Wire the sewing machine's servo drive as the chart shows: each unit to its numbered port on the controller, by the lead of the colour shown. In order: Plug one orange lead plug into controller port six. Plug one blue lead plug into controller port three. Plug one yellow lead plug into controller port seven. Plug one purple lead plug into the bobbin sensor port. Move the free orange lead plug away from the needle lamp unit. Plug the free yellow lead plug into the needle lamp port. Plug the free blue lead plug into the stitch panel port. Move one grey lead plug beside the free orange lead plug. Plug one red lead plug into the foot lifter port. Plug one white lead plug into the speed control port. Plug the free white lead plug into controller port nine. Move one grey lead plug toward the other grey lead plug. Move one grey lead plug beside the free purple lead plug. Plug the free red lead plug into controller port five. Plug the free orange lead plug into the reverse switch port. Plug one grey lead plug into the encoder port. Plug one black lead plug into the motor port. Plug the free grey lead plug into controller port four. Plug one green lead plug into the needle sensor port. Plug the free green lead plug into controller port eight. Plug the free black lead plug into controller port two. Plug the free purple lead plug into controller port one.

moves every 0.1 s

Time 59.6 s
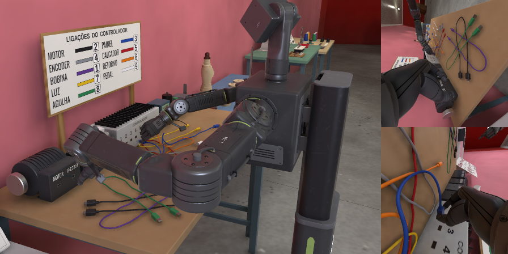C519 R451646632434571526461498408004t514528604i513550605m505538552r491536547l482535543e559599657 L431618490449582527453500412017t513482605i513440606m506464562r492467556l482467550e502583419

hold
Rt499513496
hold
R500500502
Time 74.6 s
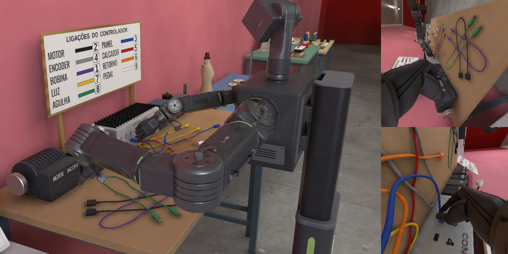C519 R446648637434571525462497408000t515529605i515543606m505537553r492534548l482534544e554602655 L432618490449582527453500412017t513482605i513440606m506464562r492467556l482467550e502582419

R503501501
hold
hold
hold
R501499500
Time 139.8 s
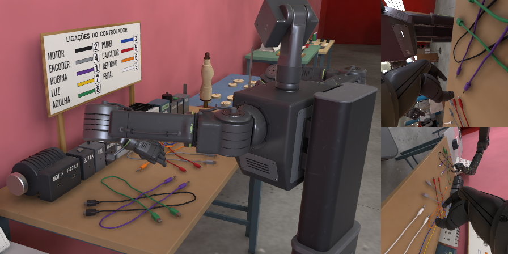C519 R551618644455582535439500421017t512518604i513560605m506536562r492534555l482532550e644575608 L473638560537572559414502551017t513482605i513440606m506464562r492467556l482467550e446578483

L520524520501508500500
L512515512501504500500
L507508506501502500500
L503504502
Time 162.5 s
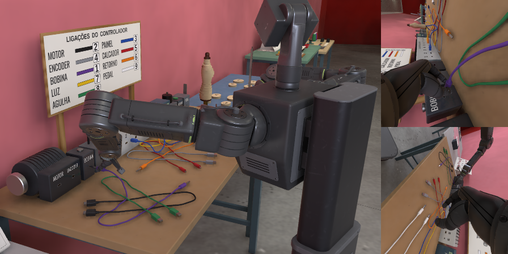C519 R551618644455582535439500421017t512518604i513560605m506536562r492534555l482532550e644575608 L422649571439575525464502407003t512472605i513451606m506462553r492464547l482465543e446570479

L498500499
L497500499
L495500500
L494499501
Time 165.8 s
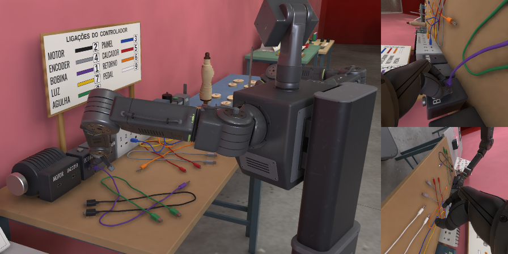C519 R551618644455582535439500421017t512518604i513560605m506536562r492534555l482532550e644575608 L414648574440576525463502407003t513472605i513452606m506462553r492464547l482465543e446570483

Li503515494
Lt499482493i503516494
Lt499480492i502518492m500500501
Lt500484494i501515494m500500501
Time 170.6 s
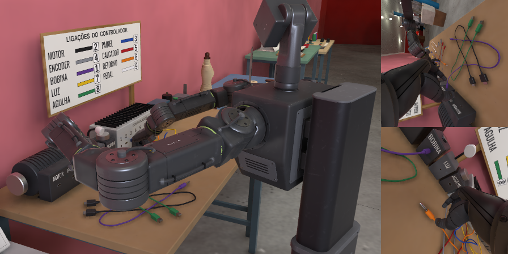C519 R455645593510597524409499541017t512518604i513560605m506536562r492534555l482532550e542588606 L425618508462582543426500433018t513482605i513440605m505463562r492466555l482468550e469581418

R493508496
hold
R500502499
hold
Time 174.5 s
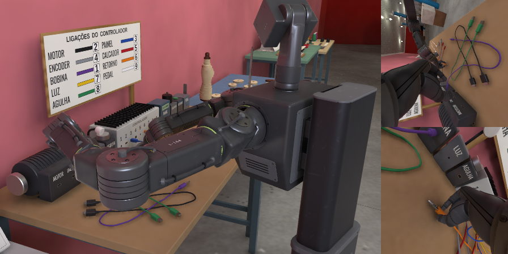C519 R456657596511597523412499547003t512528604i514549605m506537560r492534553l482533548e540596603 L425618508462582543426500433018t513482605i513440605m505463562r492466555l482468550e469581418

R506489494500497500500m500500497l501500498
R511483486501493500500t502517494i501483493m500500497r500500498l500500498e507490509
R517483478501488500500t503510497i498488495r500500498e511487513
R523489470500483500500t505509498i499489496m500500497r500500498l500500498e513491514
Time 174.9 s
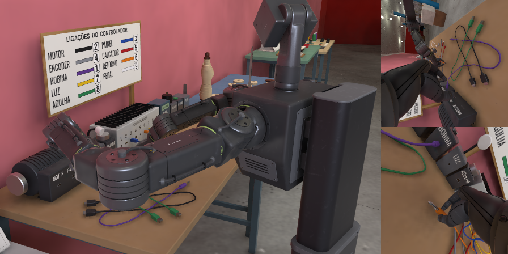C519 R459653591509596525408498539002t511528604i513549605m506536557r492534551l482533546e542593605 L425618508462582543426500433018t513482605i513440605m505463562r492466555l482468550e469581418

R527498465500481500500t504512496i502487495r499500498e514496513
R525508467499482500500t504515495i503486494m500500497r499500498l500501498
R520515474499485500500t503517494i503484494r500500498
R513516483499490500500t503519493i503483493m500501498r500501498
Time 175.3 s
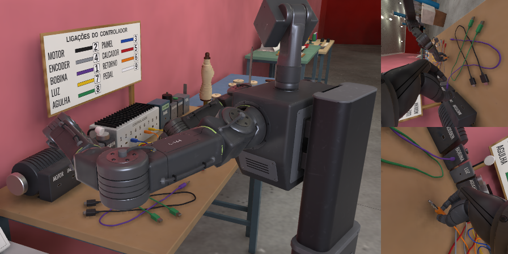C519 R466654582504596526402498522003t513527604i514548605m506537554r492534549l482534544e546593609 L425618508462582543426500433018t513482605i513440605m505463562r492466555l482468550e469581418

R508513491t502513496i501488496l500501499
R504508496t502509497i501491497
Ri501491497r500501499
Rt502510497i501490496l500501499
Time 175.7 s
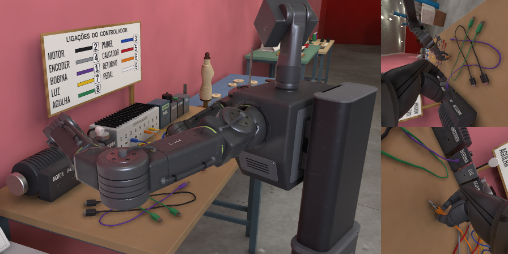C519 R467657580502597526402498517003t512527604i513549606m506538553r492535547l482535543e547595609 L425618508461582543426500433018t513482605i513440605m505463562r492466555l482468550e469581418

Rt502513496i502487495r500501499
Rt503515495i503485494
Rt503517494i503484493
Rt503518493i503482492
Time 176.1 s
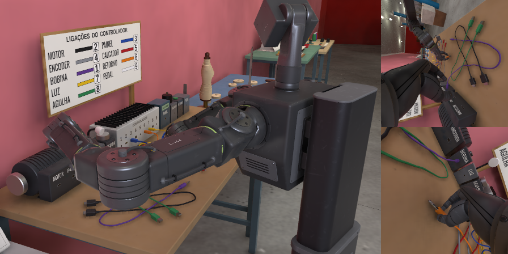C519 R467657580502597526402498517003t512528604i514549605m506538553r492536547l482535542e547595609 L425618508462582543426500433018t513482605i513440605m505463562r492466555l482468550e469581418

Rt504520492i504480491
R501500500
hold
hold
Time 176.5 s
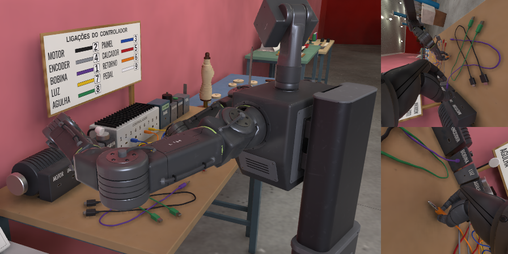C519 R467657579503597526402498517003t512528604i513548605m506538553r492536547l482535542e547595609 L425618508462582543426500433018t513482605i513440605m505463562r492466555l482468550e469581418

hold
hold
Rt503514495i502487495
Rt501504499i501496499
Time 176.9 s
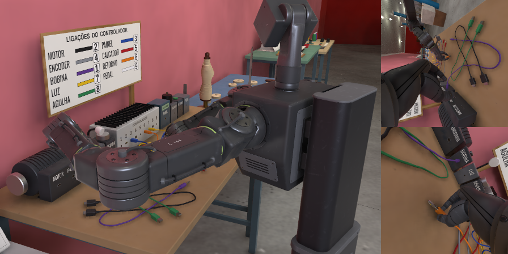C519 R467657580503597526402498517003t512528604i513548605m506538553r492536547l482535542e547595609 L425618508462582543426500433018t513482605i513440605m505463562r492466555l482468550e469581418

Rt500499500i500501500
Rt500499500i500501500
Rt500498500i500502500
Rt500498500i499502500
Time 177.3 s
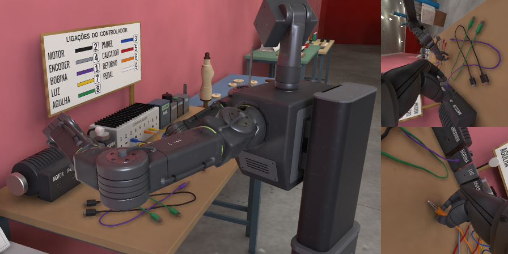C519 R467657580503597526402498517006t512525604i513550605m506538553r492536547l482535542e547595609 L425618508462582543426500433018t513482605i513440605m505463562r492466555l482468550e469581418

Rt500494500i499507500m500500502r500500501l500500501
Rt500492500i499511500r500499503l500499503
Rt501491500m500499506l501498505
Rt501493500i500504500m500499503r500498505l500499503
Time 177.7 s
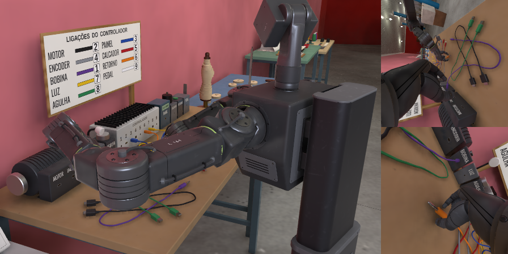C519 R467657580503597526402498517018t512518604i512561605m506537557r492535550l482534546e547595609 L425618508462582543426500433018t513482605i513440605m505463562r492466555l482468550e469581418

R502498499m499500505r500500504l501498503
R502495498t501497500i500499500m499500504r500500503l501499502
R501489496t501500500m500500504r500500503l501499502
R500477491t500503500i500499500
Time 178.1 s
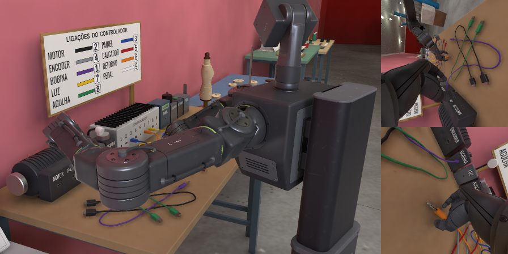C519 R467655579503597526402498517021t513515604i512560605m505536561r492534554l482532549e547594609 L425618508462582543426500433018t513482605i513440605m505463562r492466555l482468550e469581418

R499465486500499499500t500504500l500500501
R498453481l500500501e487467496
R498448481e485452494
R499452486e487448494 Le498499501
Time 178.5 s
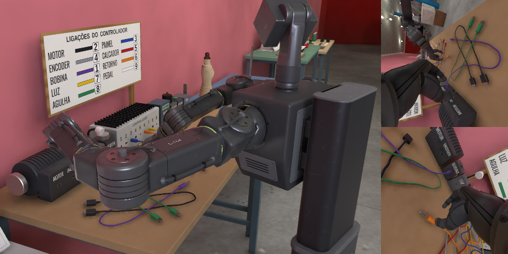C519 R466641573503597526401499516017t513518604i513560605m506536562r492534555l482532550e544585609 L425618508462582543426500433018t513482605i513440605m505463562r492466555l482468550e469581418

R500462491e491459494
R501477497
R501488499
hold
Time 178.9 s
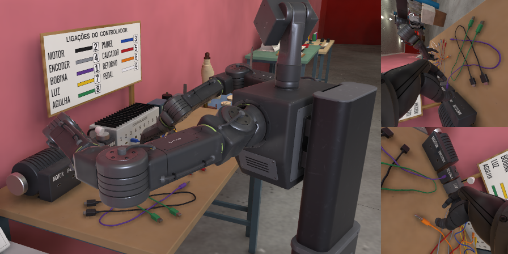C519 R466633572503597526401499517017t513519604i513560605m506536562r492534555l482532550e542575608 L425618508462582543426500433018t513482605i513440605m505463562r492466555l482468550e469580418

hold
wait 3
R502499501
hold
hold
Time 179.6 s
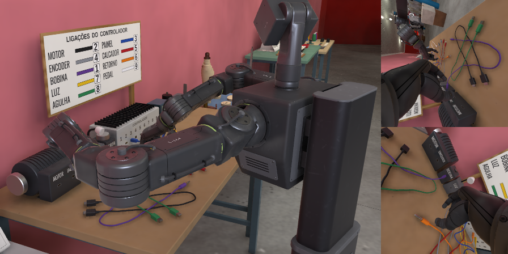C519 R466633572503597526401499517017t513519604i513560605m506536562r492534555l482532550e542575608 L425618508462582543426500433018t513482605i513440605m505463562r492466555l482468550e469580418

hold
B500500501
B503497511
B507493527
R501500501 B512489544
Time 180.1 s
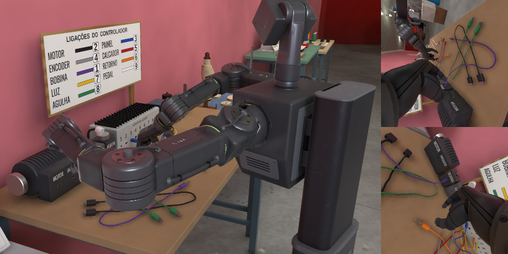C519 R462633569502597526401499511017t513519604i513560605m506536562r492534555l482532550e538575608 L425618503459582541430500429018t513482605i513440605m505463562r492466555l482468550e472580416

L501499502499500500500 B516486556
L501499501 B518484564
B518484567
B518485565
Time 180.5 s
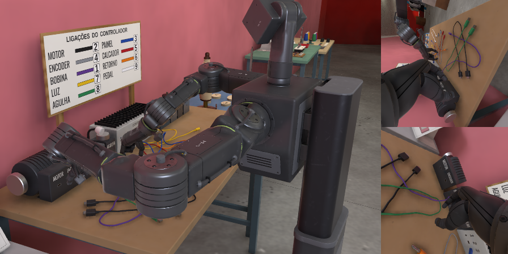C519 R449633558497597526400499493017t513519604i513560605m506536562r492534555l482532550e518575610 L425618486453582532444500417018t513482605i513440605m505463562r492466555l482468550e487580409

B516487556
B511489543
B506493526
hold
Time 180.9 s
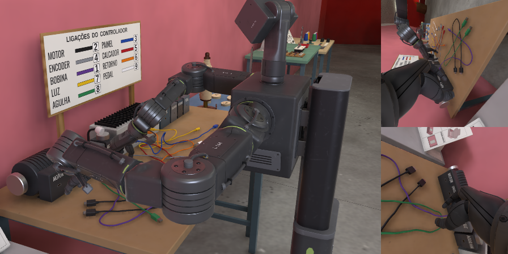C519 R443633549494597525402499482017t513519604i513560605m506536562r492534555l482532550e503575609 L427618476449582526454500411018t513482605i513440605m505463562r492466555l482468550e499580405

hold
hold
hold
hold
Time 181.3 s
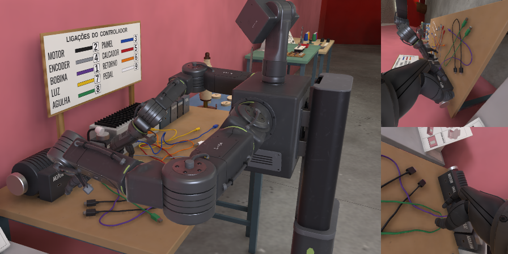C519 R443633549494597525402499482017t513519604i513560605m506536562r492534555l482532550e503575609 L427618476449582527453500411018t513482605i513440605m505463562r492466555l482468550e499580405

hold
hold
hold
R505499509501502500500e503495504 Le499506501
R509500521502503501500e507485509
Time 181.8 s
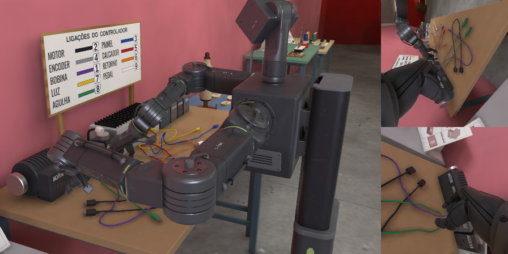C519 R444633549494597525402499482017t513519604i513560605m506536562r492534555l482532550e503574609 L427618476449582527453500412018t513482605i513440605m505463562r492466555l482468550e499580405

R516500537504506501500e513473516
R521500550505508501500e518463519
R525500558506510500500e523468525
R527500562506511500500e526478528
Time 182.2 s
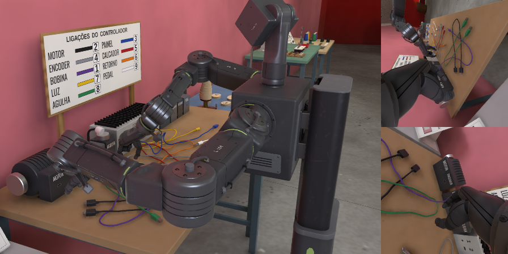C519 R449633564495595531401498490017t513519604i513560605m506536562r492534555l482532550e509565616 L427617476449582527453500412018t513482605i513440605m505463562r492466555l482468550e499582406

R527501563507512500500e528488531
R527501564507512499500e530493531
R526501563507511499500e532496531
R527501564507511499500e534498530
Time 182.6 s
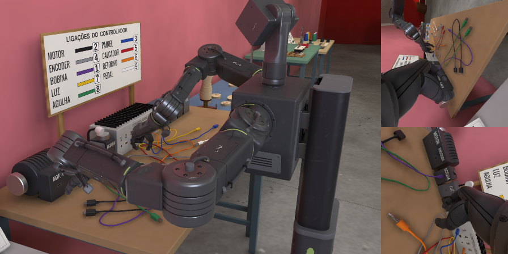C519 R457634585499593538400498502017t513519604i513560605m506536562r492534555l482532550e519561627 L427618476449582527453500412018t513482605i513440605m505463562r492466555l482468550e499582406

R527501563507511499500e535498528
R527501563507511499500e536498526
R527501563507511499500e536501524
R526501564507511499500e537501522
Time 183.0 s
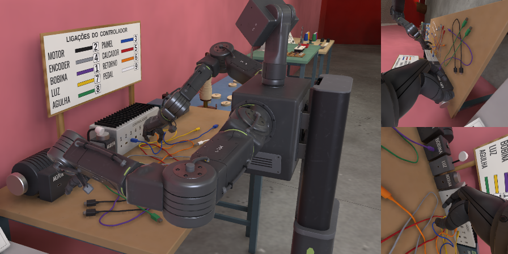C519 R466634606505590544401498514017t513519604i513560605m506536562r492534555l482532550e531561636 L427617476449582527453500412018t513482605i513440605m505463562r492466555l482468550e499582406

R526501563507511498500
R526501564507511498500
R526501563507511498500
R526501563507511498500
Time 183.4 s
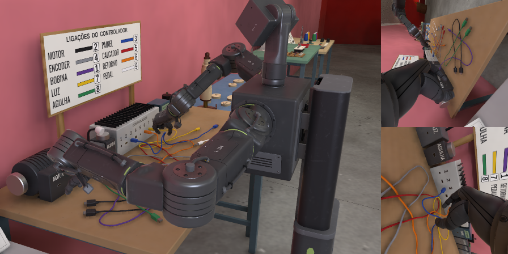C519 R474634627512586549403499526017t513519604i513560605m506536562r492534555l482532550e544562643 L427618476449582527453500412018t513482605i513440605m505463562r492466555l482468550e499582406

R526501563507511498500
R526501563507511498500
R526501563507511498500
R526501563507511497500
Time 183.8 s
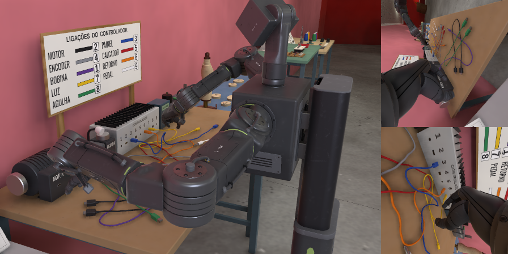C519 R482635648520582554407498538017t513519604i513560605m506536562r492534555l482532550e556566647 L427617476449582527453500412018t513482605i513440605m505463562r492466555l482468550e499582406

R526501563506511497500
R526501563506511497500e527516505
R526501563506511497500e524518504
R526502563506511497500
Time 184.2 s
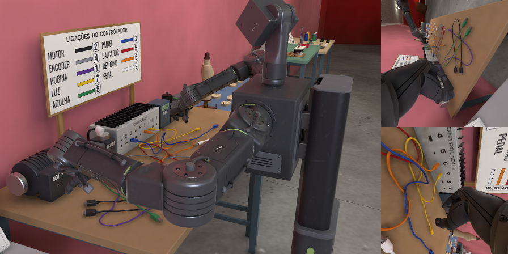C519 R490635666529578555412499548017t513519604i513560605m506536562r492534555l482532550e566571649 L427617476449582527453500412018t513482605i513440605m505463562r492466555l482468550e499582406

R525503562506511497500
R524507560506510497500e509512501
R523517556505508497500e505514501
R521526551504506498500e501518501
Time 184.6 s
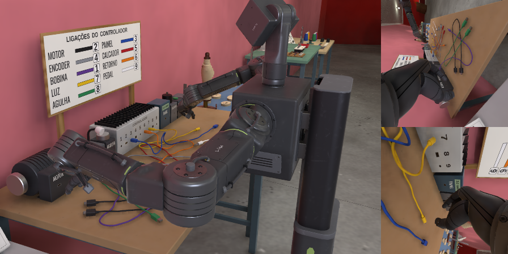C519 R499637689539573556419499559017t513519604i513560605m506536562r492534555l482532550e570575650 L427618476449582527453500412018t513482605i513440605m505463562r492466555l482468550e499582406

R517527540503504499500e498517500 Le499500500
R512523528e495513500
R507515516501501500500e496508499
R504509508
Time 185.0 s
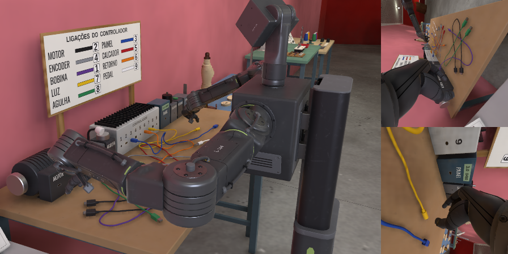C519 R503646701543571556422499562017t513519604i513560605m506536562r492534555l482532550e570579650 L427617476449582526453500411018t513482605i513440605m505463562r492466555l482468550e499582406

R502504503501500500500
R501501501
hold
hold
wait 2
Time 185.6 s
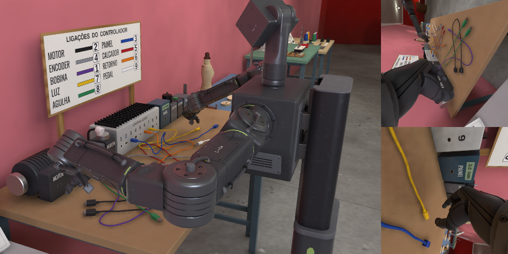C519 R504647702543571556422498562017t513519604i513560605m506536562r492534555l482532550e569580650 L427617476449582526453500412018t513482605i513440605m505463562r492466555l482468550e499582406

hold
R500500499
hold
hold
R501499499
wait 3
R504506501500501500500
R507513503500502500500
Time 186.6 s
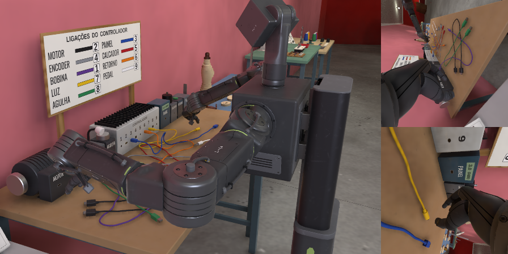C519 R504647701543571556422498562017t513519604i513560605m506536562r492534555l482532550e569580650 L427617476449582526453500412018t513482605i513440605m505463562r492466555l482468550e499582406

R510519505499503500500
R510522505
R508522505
R506520504
